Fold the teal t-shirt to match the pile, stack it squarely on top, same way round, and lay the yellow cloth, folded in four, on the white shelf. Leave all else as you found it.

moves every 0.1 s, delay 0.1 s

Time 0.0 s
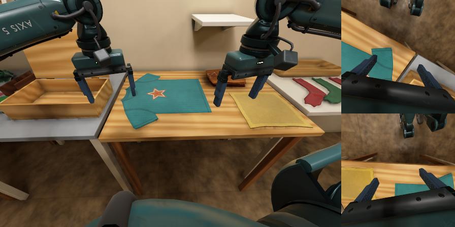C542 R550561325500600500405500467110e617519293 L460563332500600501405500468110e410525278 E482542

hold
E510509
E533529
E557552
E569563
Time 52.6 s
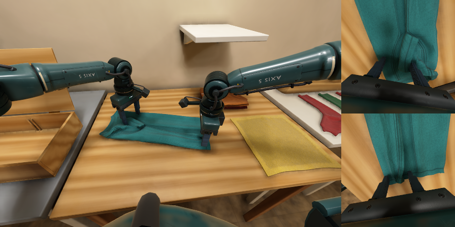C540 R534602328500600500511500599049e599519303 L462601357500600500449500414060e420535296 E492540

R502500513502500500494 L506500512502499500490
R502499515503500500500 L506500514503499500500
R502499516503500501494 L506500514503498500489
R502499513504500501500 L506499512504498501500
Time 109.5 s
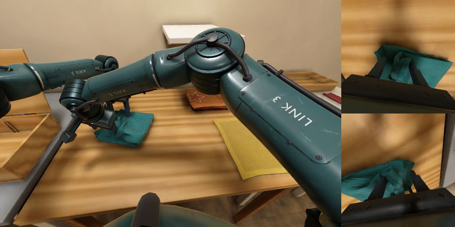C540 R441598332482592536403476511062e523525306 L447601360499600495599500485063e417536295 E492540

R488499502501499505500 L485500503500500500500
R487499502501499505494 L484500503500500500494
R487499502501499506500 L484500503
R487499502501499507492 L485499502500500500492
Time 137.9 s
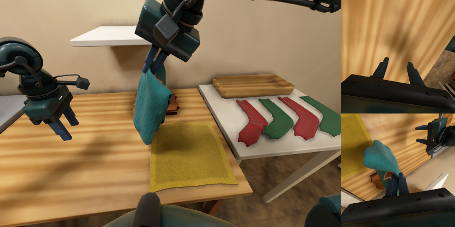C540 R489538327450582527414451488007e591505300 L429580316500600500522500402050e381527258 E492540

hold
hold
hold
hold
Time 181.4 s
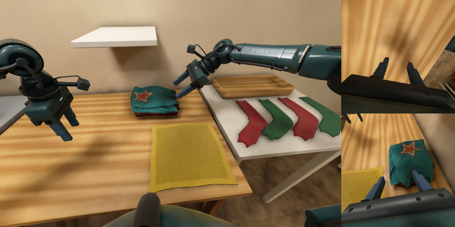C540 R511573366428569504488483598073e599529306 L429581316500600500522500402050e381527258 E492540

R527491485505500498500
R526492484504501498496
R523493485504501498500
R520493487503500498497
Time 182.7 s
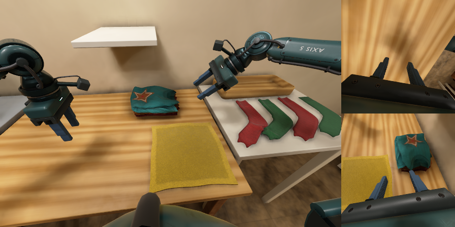C541 R525569355432573510488475596056e614525294 L429580316500600500522500402050e381527258 E492540

R482517489495500499500
R480519489494500499500
R480519490494500499495
R480519490495500499500
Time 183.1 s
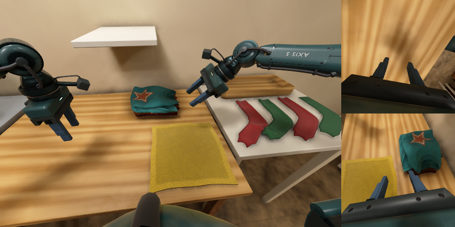C541 R518576351433574505488483598052e610526298 L429580316500600500522500402050e381527258 E492540

R480518491495500499500
R480519492495500499500
R480519493495500499500
R480519494496500499500e482501513
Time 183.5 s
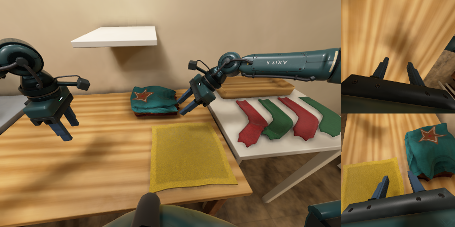C541 R509585347435576498487491599051e604527303 L429580316500600500522500402050e381527258 E492540

R479519495496500499500
R479519495496500499500
R480519495497500499500
R482517496498500499500
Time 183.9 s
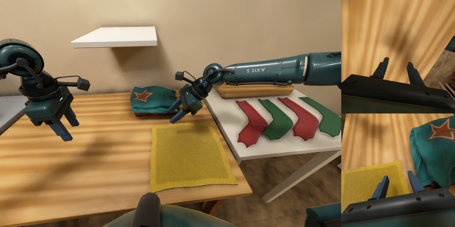C541 R500594344436576494487497599051e596529309 L429581316500600500522500402050e381527258 E492540

R485516497498500499500
R489512498498500499500
R492508498
R496503499
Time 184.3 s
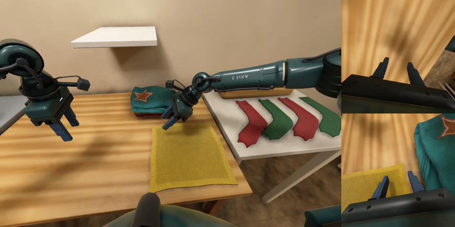C541 R494599343437577492487500599051e590531311 L429581316500600500522500402050e381527258 E492540

hold
R500500500
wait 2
R500500502
R500500503499500500500
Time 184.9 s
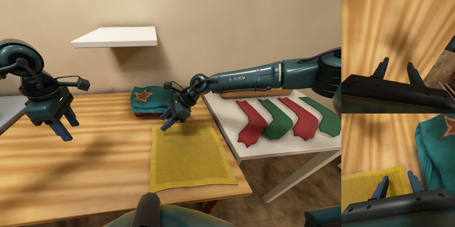C540 R494599343437577492487500599051e590531312 L429581316500600500522500402050e381527258 E492540

R500500505
R500500506
R500500506
R500499506
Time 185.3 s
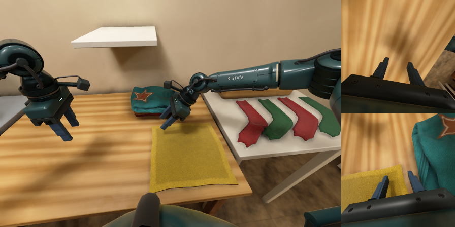C541 R494600345437577491487501599051e589532312 L429581316500600500522500402050e381527258 E492540

R499499506
R499500505500500501500
R500500505
R500500506
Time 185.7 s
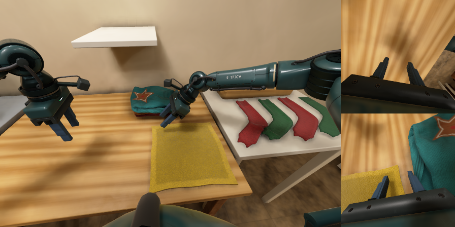C541 R494599348436576491487501599051e589534313 L429581316500600500522500402050e381527258 E492540

R500499506
R500500506
R500500506
R500500505
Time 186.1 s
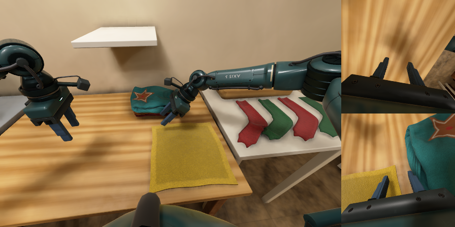C541 R494599351436576491487501599051e587535313 L429581316500600500522500402050e381527258 E492540

R500500504
R500500503
R500500502
hold
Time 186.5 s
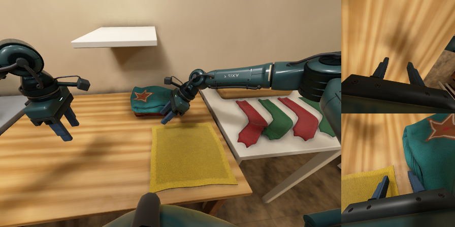C541 R494599352436576491487500599051e587535314 L429581316500600500522500402050e381527258 E492540

hold
R502498495500501500497 L506501499500500499500
R505495490500501499500 L514503499500501498497
R510492484501500498500e510484493 L522505498500502497500
R514491481501500497500 L527506498500502496500
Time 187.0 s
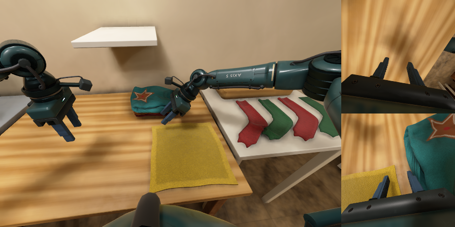C541 R495598349437577492488500599048e590531312 L433581316501600500521500402047e382528261 E492540

R517491481501500495500 L529506499501501496500
R520492482500500494497 L529506499501501497500
R523492483500500493500 L527507499500501498500
R527493485501500492500 L527506500500501498497
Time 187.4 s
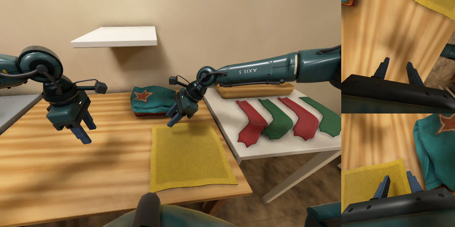C541 R505593340444582493488500599045e597523306 L446584315507600501518500402047e385528267 E492540

R529493486501500492500 L526505500500501498500
R530493486500499492500 L526506500501502498500e512497514
R530493487500499492500e518494485 L526506500501502498500e513496514
R530495488501500492497e520501485 L526506500500501498500
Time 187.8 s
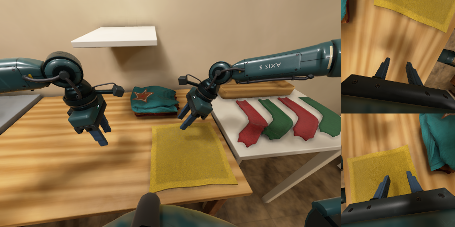C541 R516591335453588494488500599045e604519300 L456587315509600501516500401044e391527273 E492540

R530496489501500492500e519502485 L526507500500501498500
R529498489500500492500e517503486 L525507500501501498497
R526499488500500492500e516506488 L525508499501501498500
R523502489501500492500e514508490 L526509499500501498500
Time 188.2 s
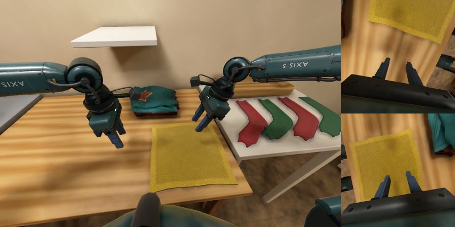C540 R529589330463593495488500599042e612520294 L467589315511599502515500401041e397527279 E492540

R522506490501500492500e512506491 L527511499
R521511490500500493497 L526512500500501499500
R520515490500500493497 L526514500500501498500
R519518490501500493500e508511495 L526515499
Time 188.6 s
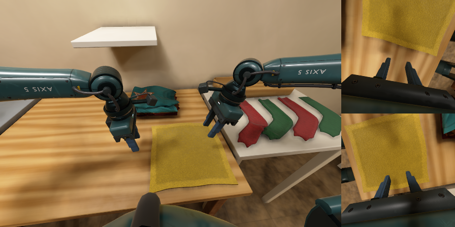C540 R538593326473596497488500599039e617523290 L479594315513599501514500401041e404529286 E492540

R517518492501500493500e507512497 L524514498501500499500
R514518493500500494500e507513498 L521512499501501499500
R510514495500500496500e504509499 L515509500
R507510496500500497500 L510507500500500499500
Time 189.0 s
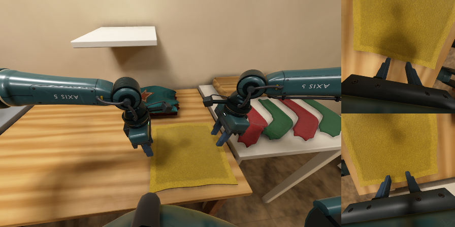C540 R545600322482598498488500599039e619528289 L489600315515599502512500401041e411531291 E492540

R503505498 L506503499
R501502499 L502501500
hold
hold
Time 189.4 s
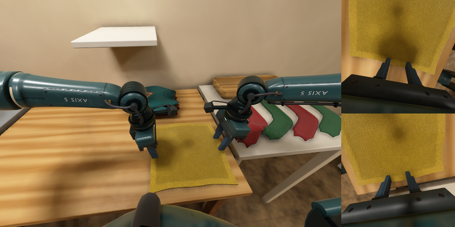C541 R546602322484599498488500599039e620529289 L491602315516599502513500401041e412532292 E492540

hold
R499501500 L500501501
R499502499 L500503503
R499503498 L501504504
R499503498 L501503504
R499503499 L501503502
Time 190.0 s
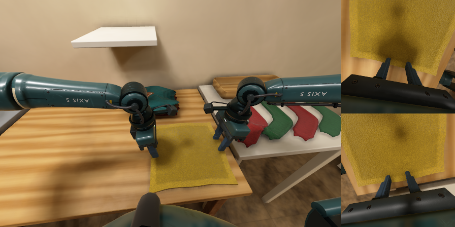C541 R546603321484599498488500599039e620529289 L491603316516599502513500401041e413533292 E492540

R499503500 L500504501
R499503500 L500504500
R499503500 L500503500
R500503500 L501503500
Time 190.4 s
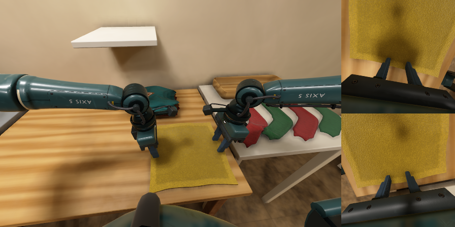C541 R546604321484599498488500599039e619529290 L491604317516599502513500401041e413534293 E492540

R500503500 L501503500
R500502500 L501503500
R499502500 L500503500
R499503500 L500503500500500500497
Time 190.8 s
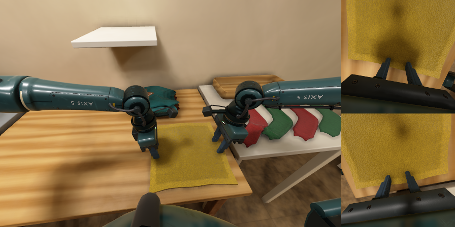C541 R546606321484599498488500599039e619530290 L491606317516599502513500401041e414534293 E492540

R499503500 L501503500500500500509
R500503500 L501504500
R500503500
R500503500
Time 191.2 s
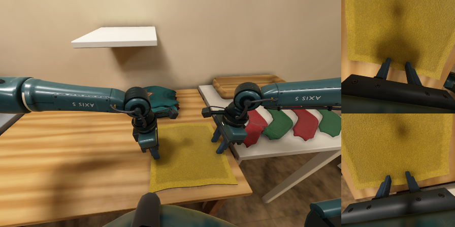C540 R545607321484599498488500599039e619530291 L492606317515599502513500401040e414535293 E492540

hold
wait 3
R500503500500500500495 L500504500500500500495
hold
L500503500
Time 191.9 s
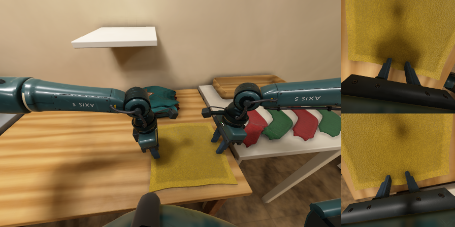C540 R545607321484599498488500599035e619530291 L492606317515599503513501401035e414535293 E492540

hold
R500503500500500500496 L500503500499500500495
hold
hold
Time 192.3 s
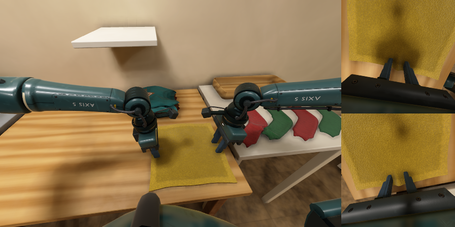C540 R545607321484599498488500599031e619530291 L492606317515599502513500401031e414535293 E492540

hold
R500502500500500500495 L500504500500500500495
R500503500
hold
L500503500
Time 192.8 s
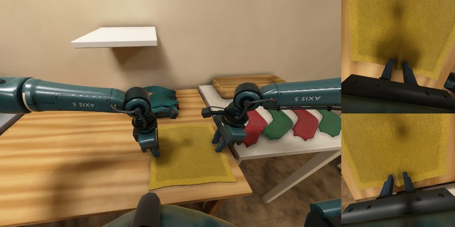C540 R545607321484599498488500599026e619530291 L492606317515599502513500401026e414535293 E492540

R500503500500500500495 L500503500499500500496
hold
hold
hold
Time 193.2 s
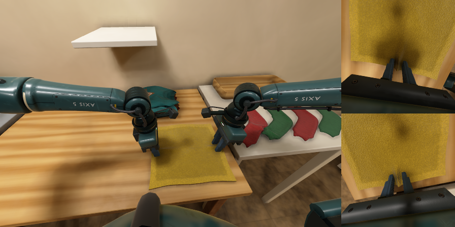C540 R545607321484599499488500599021e619530291 L492606317515599502513500401022e414535293 E492540

R500503500500500500496 L500504500500501500495
hold
L500503499500500500500
hold
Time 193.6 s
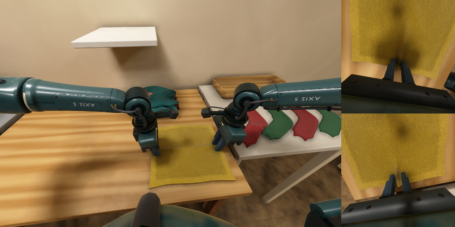C540 R545607321484599499488500599018e619530291 L492606317516599502513501401017e414535293 E492540

R501503500499500500495 L499504500499500500495
hold
R500503500500500500496 L499503500500500500497
hold
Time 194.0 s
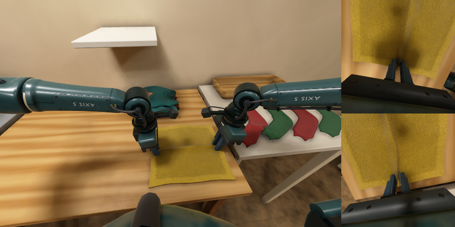C540 R545607321484599498488500599009e618530291 L492606317516599502512500401010e414535293 E492540

L500504500500500500497
hold
R500503500500500500497
hold
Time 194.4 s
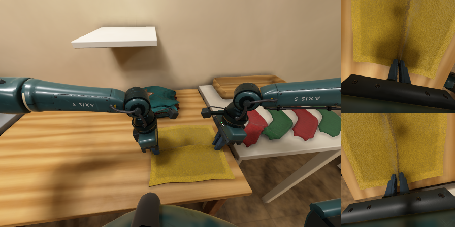C540 R545607321485599498488500599005e619530291 L492606317516599502512500401006e414535293 E492540

hold
L499503500
hold
R501502500500500500490 L500504500
R501503500
hold
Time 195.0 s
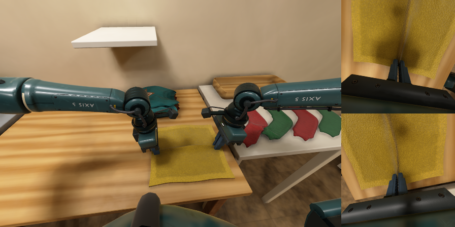C540 R545607321484599499488499599004e619530291 L492606317516599502512500401006e414535293 E492540

L500503500
hold
hold
L500504500
hold
hold
L500503500
hold
hold
L500504500
hold
hold
L500503500
hold
hold
hold
L500504500
hold
hold
hold
L500503500
hold
hold
hold
L500504500
hold
hold
hold
L500503500
hold
hold
hold
L500504500
hold
hold
hold
L500503500
hold
hold
hold
L500504500
hold
hold
hold
L500503500
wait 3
L500504500
hold
hold
R500500500499500500500 L499500500
R500495500499501500500 L499495499499501500500
R499489499499502500500 L499489498500502500500
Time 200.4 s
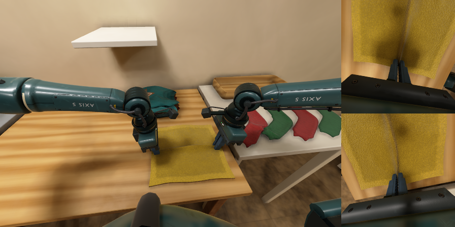C540 R545606321484599498488500599004e619530290 L491606317516599502512500401005e414535293 E492540

R499484497499502500500 L499484497500503500500
R499483497 L498483496
R499483496499501500500 L498483496500502501500
R498483495 L498483495
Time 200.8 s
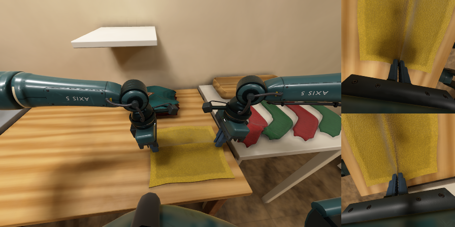C541 R545600320484599498491501600004e620528289 L491599315516599501509500400005e412531292 E492540

R498484493 L498483494500500500500
R498484493 L497484492
R497484492 L497484492
R497484491 L498484491
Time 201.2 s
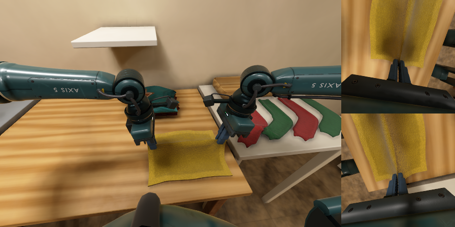C541 R544592317484599498491501600004e620526287 L490592312515599501508500400005e410528290 E492540

R497485490 L497485490
R498486489e501492495 L497486490
R497486489 L498486490
R497487489 L498487489
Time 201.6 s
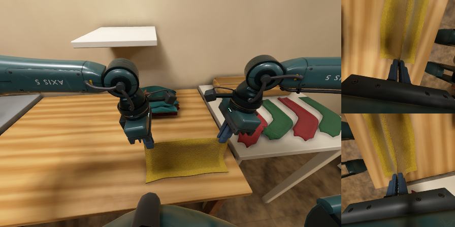C541 R543586312484599498491501600004e621523285 L489586308515599501508500400005e408524287 E492540

R498487489 L497488488
R498488488 L497488488
R498489486 L498488487
R498489486 L498489486
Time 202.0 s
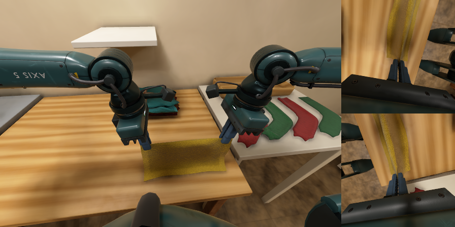C541 R542581307484599498491501600004e621521283 L488580303515599501508500400005e406521285 E492540

R498489486 L498490486
R498491487 L498491487e496490493
R498493487 L498493488e497491494
R499495490 L498495490e498495496
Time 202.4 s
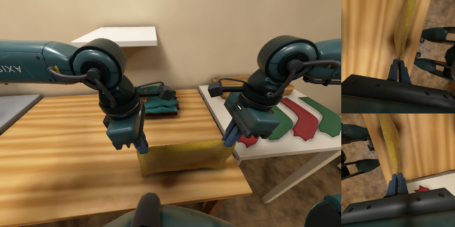C541 R541576301485599498491501600004e622520282 L487576297516599501508500400005e405518283 E492540

R499496494 L499497493e499498498
R499498497 L500498497
hold
hold
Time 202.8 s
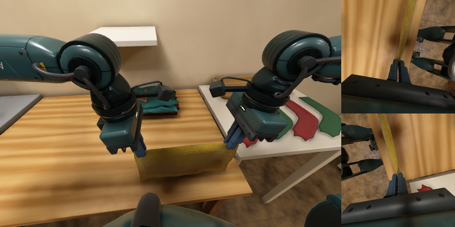C541 R541575299485599497491501600004e622519281 L487574294515599501508500400005e405517282 E492540

hold
hold
hold
hold
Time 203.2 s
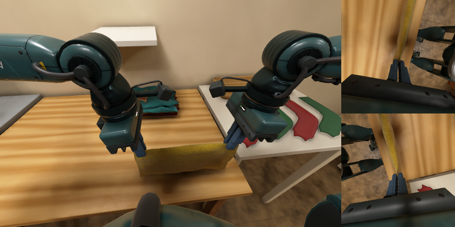C541 R541575299485599497491501600004e622520281 L487574294515599501508500400005e405517282 E492540

hold
hold
hold
hold
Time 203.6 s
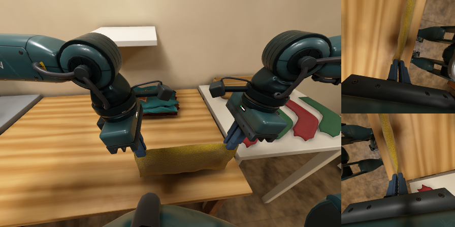C541 R541575299485599497491501600004e622520281 L487574294515599501508500400005e405517282 E492540

hold
hold
hold
hold
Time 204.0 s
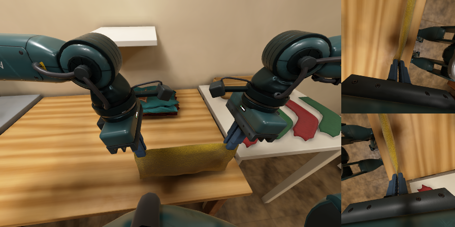C541 R541575299485599497491501600004e622520281 L487574294515599501508500400005e405517282 E492540

hold
hold
hold
hold
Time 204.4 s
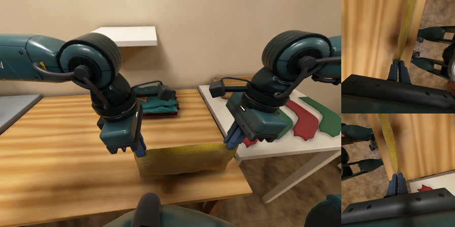C541 R541575299485599497491501600004e622520281 L487574294515599501508500400005e405517282 E492540

hold
hold
hold
hold
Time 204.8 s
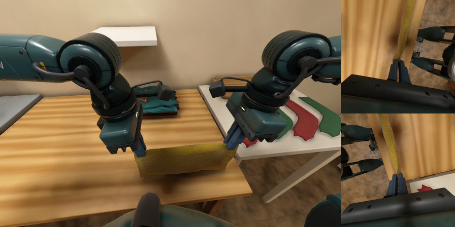C541 R541575299485599497491501600004e622520281 L487574294515599501508500400005e405517282 E492540

hold
hold
hold
L499500500
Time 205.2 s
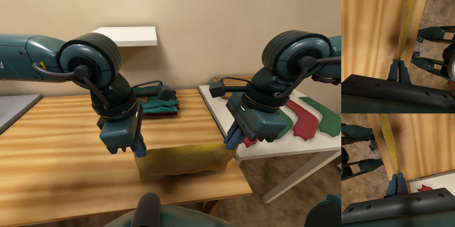C541 R541575299485599497491501600004e622520281 L487574294515599501508500400005e405517282 E492540

R500502503 L499502503
R499504507499500500500 L498504507499500500500
R498507511498501500500 L498506511498500500500
R497508514497501500500 L497508514498500500500
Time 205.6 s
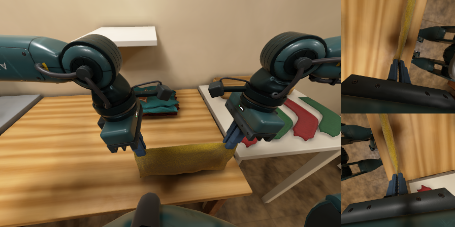C540 R540576301484599496491502600004e621520283 L486575296516599500508499400005e404519283 E492540

R497509515e492497509 L497509515498500500500
R497510515498500499500 L497510515498500500500
R498510514498500499500 L498510514498500499500
R498511514497500500500 L498510514497500499500
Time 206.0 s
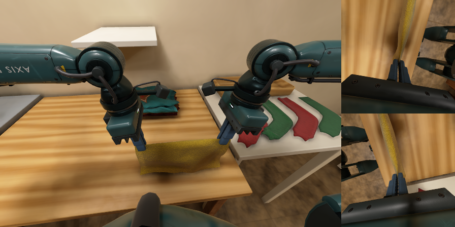C540 R539580307485599493492506599004e618519287 L485580303516599497508496400005e405523284 E492540

R498511514497500500500 L498511514497500500500
R498511514497500500500 L498512513497500500500
R499511513497500500500 L498512513
R499512513497500500500 L498511513498500500500
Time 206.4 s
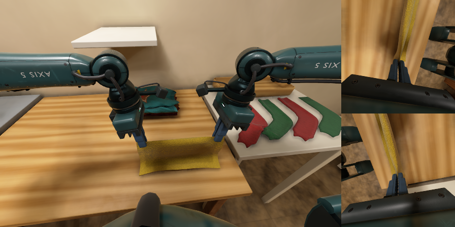C541 R538586314485598488492511599004e615521291 L484585309517598492508491401005e405527286 E492540

R499512513497500499500 L499512513497500500500
R499512513497500499500 L499512513497500499500
R498512512497500500500 L498512513497500499500
R498512512497500500500 L498512513497500500500
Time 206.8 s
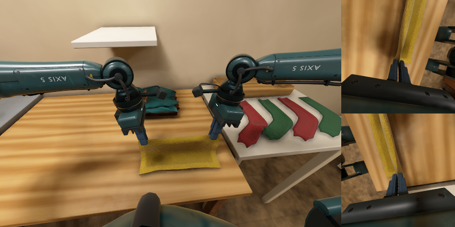C541 R537590319486598484492515599004e611523296 L484590314517598489508487401005e407531288 E492540

R499512513497500499500 L499513512498500500500
R499513513 L499513512498500500500
R499513512498500500500 L498513512498500500500
R499513511497500500500 L499513512497500500500
